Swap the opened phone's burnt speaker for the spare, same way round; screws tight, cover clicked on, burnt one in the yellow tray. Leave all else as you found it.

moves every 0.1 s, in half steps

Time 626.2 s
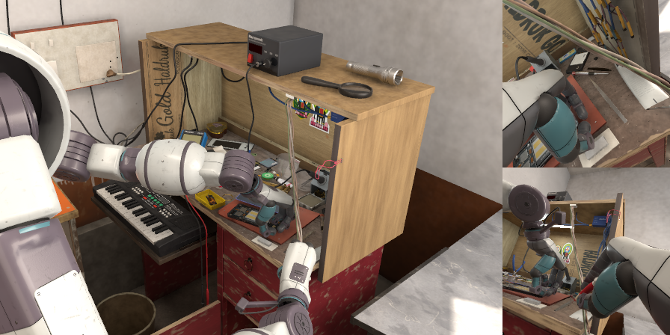C528 R531690490507550586536418544000t523543653i525569655m509556579e464661338 L521704532501600498419500441000t524455633i527428635m509445593e386652541

L501482502504552502500e486460552
L502484506507550500500e487460549
L501478521515542490500e474472541
Rt500509498 L501468535525530479500e460484533
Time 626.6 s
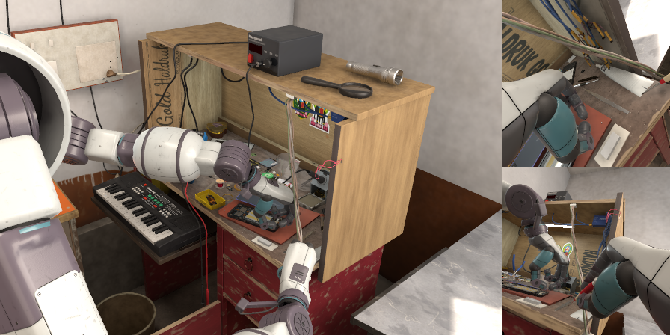C528 R531690490507550586536418544000t523543653i525569655m509556579e464661338 L522700535505600506405507470000t524455633i527428635m509445593e383645551

L502462547532522472500
L506462546534520468500
L510468534536520467500
L513474520538518466500
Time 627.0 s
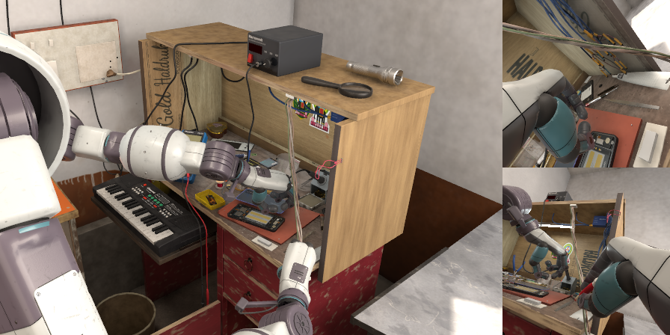C528 R531690490507550586536418544000t522543653i525569655m509556579e464661338 L524692544528592528406532488000t524455633i527428635m509445593e374644555

L519476507536518464500
L521476503536518464500
L524478504538518466500e475538466
L529480508536518467500
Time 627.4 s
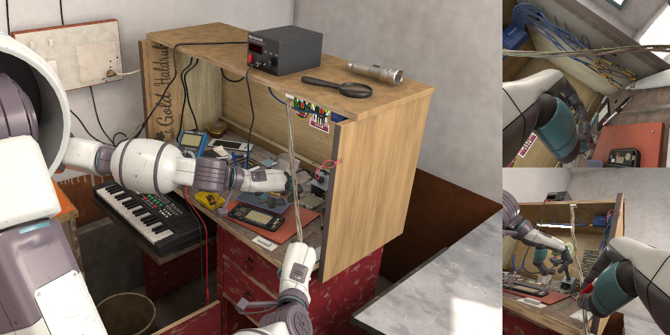C528 R531690490507550586536418544000t522543653i525569655m509556579e464661338 L530686546552573544416554510000t524455633i527428635m509445593e368650550

L542478513533518469500
L556480516530516473500
L565484515525512476500
L569496510522510479500
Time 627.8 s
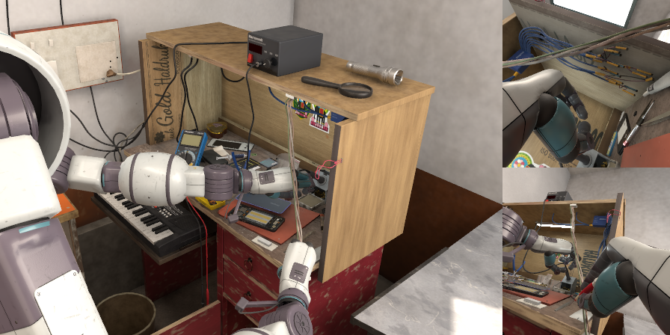C528 R531690490507550586536418544000t522543653i525569655m509556579e464661338 L542681550568554550429564530000t524455633i527428635m509445593e371659538

L567510500516508485500
L561524491511504491500
L542520492506502494500
L519514492
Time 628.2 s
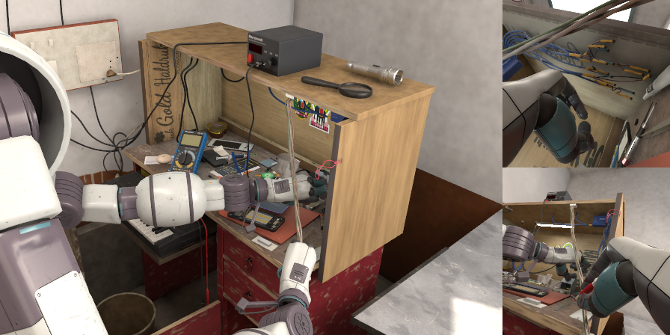C528 R531690490507550586536418544000t522543653i525569655m509556579e464661338 L553685549573546550434566537000t524455633i527428635m509445593e384669514

hold
hold
hold
hold
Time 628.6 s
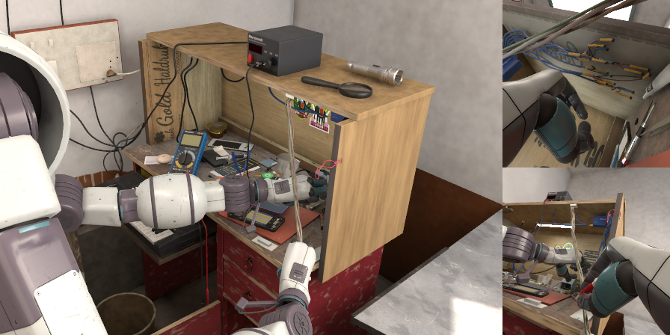C528 R531690490507550586536418544000t522543653i525569655m509556579e464661338 L553685549573545550434566537000t524455633i527428635m509445593e385670511

L475500495496496505500
L446504490489494509500e431474602
L425510491484492515500e422456627
L428516485477490520500e439448616
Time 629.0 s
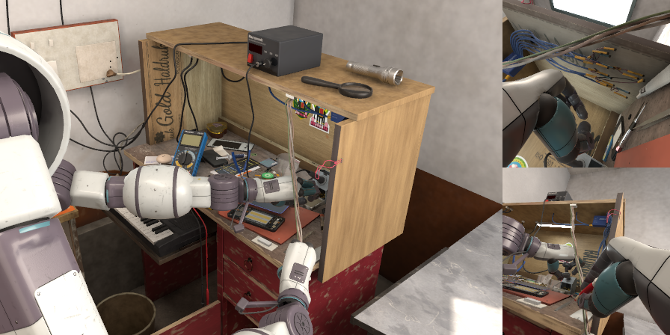C528 R531690490507550586536418544000t522543653i525569655m509556579e464661338 L542686547567555550428563528000t524455633i527428635m509445593e375665527

L436518482471486526500e460436612
L443524478464484533500
L451520477461482535500
L457518471460482538500
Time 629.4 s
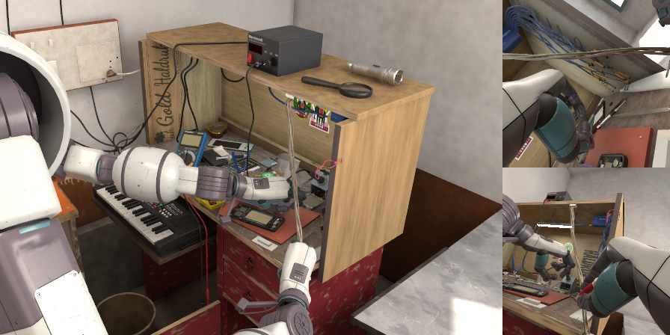C528 R531690490507550586536418544000t522543653i525569655m509556579e464661338 L530691542548578540414551504000t524455633i527428635m509445593e369654545

L464516464460482538500
L471512462460480538500
L473516458460480538500
L476514459461480535500e537486502
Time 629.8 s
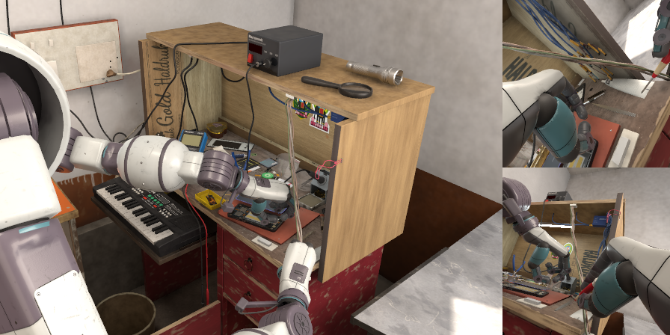C528 R531690490507550586536418544000t522543653i525569655m509556579e464661338 L522696533521595521405525482000t524455633i527428635m509445593e374649549

L481512467465476527500
L489510479473466520500
L494514487479456511500
L500508493484450505500
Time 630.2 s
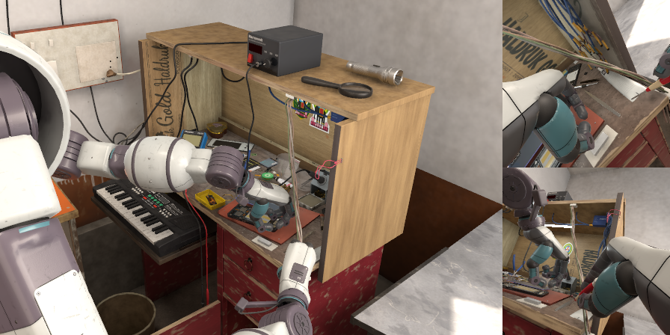C528 R531690490507550586536418544000t522543653i525569655m509556579e464661338 L519698529508599507409510459000t524455633i527428635m509445593e380652544

L500506500489448502500e528530451
L501508502493446500500
L501510502493444500500
L502508499492444498500e535524444
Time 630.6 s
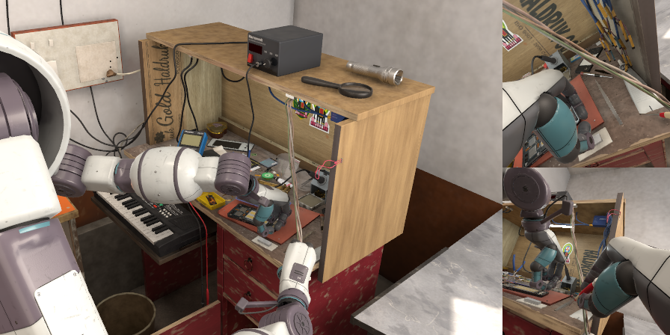C528 R531690490507550586536418544000t522543653i525569655m509556579e464661338 L519700528505600500434504425000t524455633i527428635m509445593e385658534

L503506501493446500500e538518449
L501510502493446500500
L501512502493446500500
L501510502494446499500
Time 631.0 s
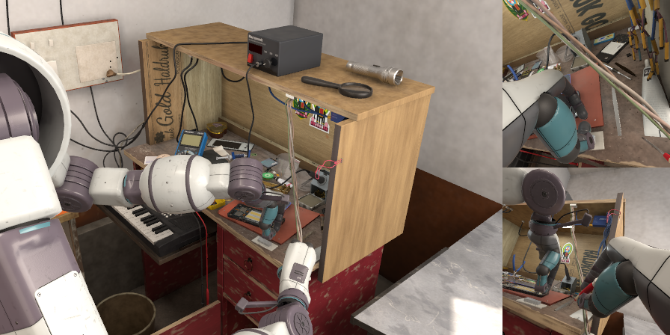C528 R531690490507550586536418544000t522543653i525569655m509556579e464661338 L519702528507600496467499406000t524455633i527428635m509445593e391662523

Rt502510497 L503512501497462499500e532502465
L503516501
L502512503501496502500
hold
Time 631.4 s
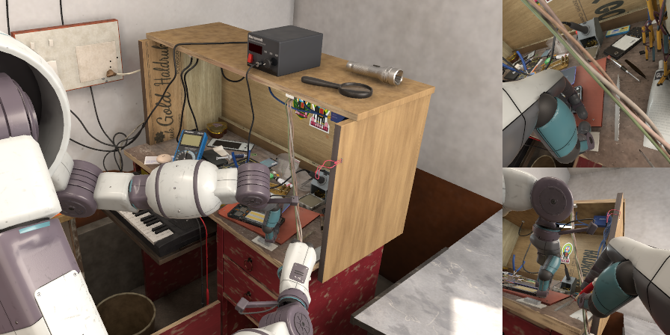C528 R531690490507550586536418544000t522543653i525570655m509556579e464661338 L519705528507600496479497402000t524455633i527428635m509445593e395662518

hold
L500498500
hold
L506500501
L511502502
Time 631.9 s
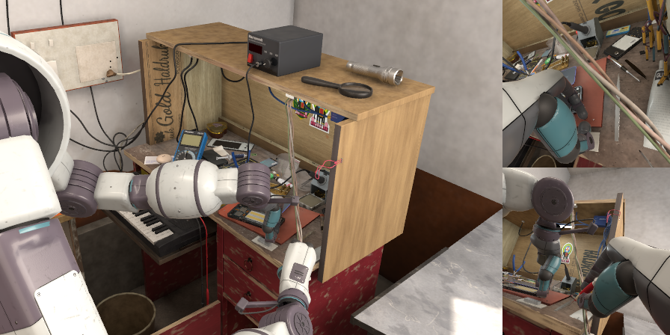C528 R531690490507550586536418544000t522543653i525570655m509556579e464661338 L519705528507600496479498402000t524455633i527428635m509445593e396662518

L516502502
L516502502
L510502501
L506504501
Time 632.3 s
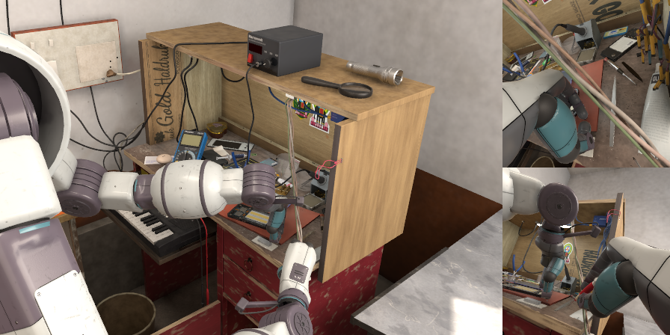C528 R531690490507550586536418544000t522543653i525570655m509556579e464661338 L522705529507600496479497402000t524455633i527428635m509445593e398661517

hold
hold
hold
hold
L500504500
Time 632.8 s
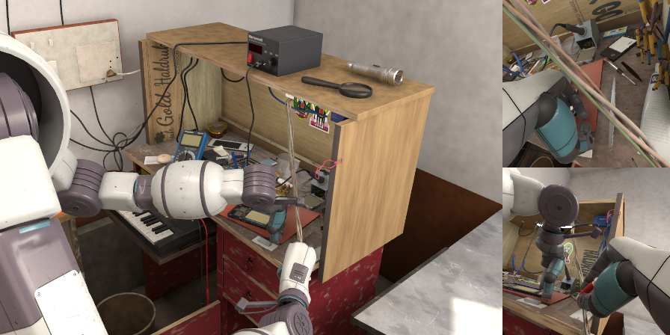C528 R531690490507550586536418544000t522543653i525570655m509556579e464661338 L522706529507600496479498402000t524455633i527428635m509445593e398661517

L499506498
L499506498
L500506500
hold
